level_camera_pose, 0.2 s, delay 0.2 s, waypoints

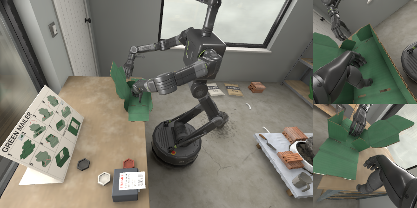R -170 787 1255, -5 98 -17, -21 -18 -96, 66, tips 15 6 124, 21 87 126, 4 88 125, -13 88 121, -28 89 109. L -64 807 973, -1 100 1, 22 1 -98, 53, tips 16 -12 124, 21 -81 125, 4 -81 125, -12 -81 122, -27 -83 109. Base. Camera 1624, 6 66 75, 100 -9 0
R458697564495598483479482404066t500500500i500500500m500500500r500500500l500500500 L484702493499600501522501402053t500500500i500500500m500500500r500500500l500500500 B500500500

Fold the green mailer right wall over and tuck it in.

R452695555497592460491460409058t500504500i500499500m500498500r500499500 L485704493500600502519502402053t499499501l499500500 B500499500
